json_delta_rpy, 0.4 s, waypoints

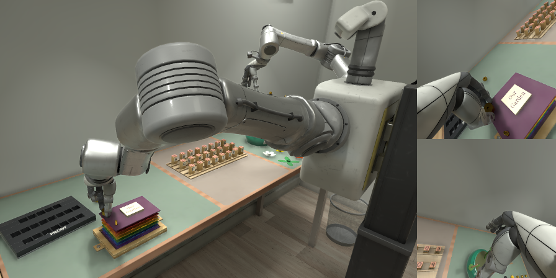R 602 -304 318, 1 0 -100, 87 -49 0, 104, tips 9 -10 133, 25 112 135, 7 113 135, -11 113 131. L 476 526 96, 0 0 -100, -95 32 0, 20, tips 15 -32 135, 25 -67 135, 7 -69 136, -11 -44 71. Base. Camera -161 834 569, 62 -70 -36, -73 -68 5

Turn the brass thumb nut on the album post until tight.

{"right": {"position": {"x": -0.2, "y": 0.1, "z": 0.1}}, "left": {"position": {"x": -0.1, "y": 1.5, "z": -1.8}, "rotation": {"roll": 0.4, "pitch": 0.2, "yaw": -8.8}, "grip": 0.04, "thumb": {"thumb_x": 0.8, "thumb_y": -7.9, "thumb_z": -2.2}, "index": {"index_x": 0.3, "index_y": 3.4, "index_z": -0.6}, "middle": {"middle_x": 0.0, "middle_y": 3.4, "middle_z": -1.8}, "ring": {"ring_x": 0.0, "ring_y": 0.0, "ring_z": -2.0}}, "base": {"forward": 0.0, "left": -0.1, "turn_left": 0.0}}
